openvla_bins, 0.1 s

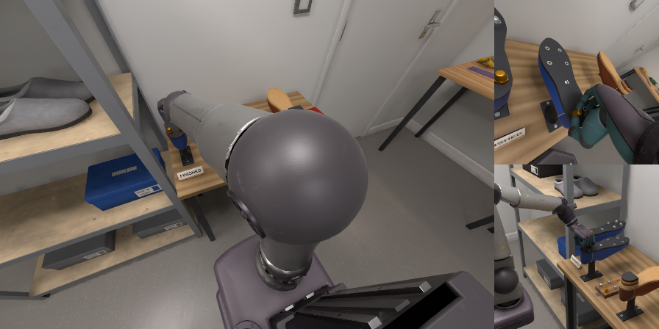R -106 -83 639, 0 61 79, 48 -69 54, 5, tips 18 32 106, 18 60 109, 7 44 65, -9 40 58, -21 40 53. Base. Camera 626, 0 -61 -79

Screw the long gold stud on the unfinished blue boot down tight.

129 128 128 128 121 120 13 128 125 129 128 131 129 128 128 128 128 128 129 128 128 128 128 128 128
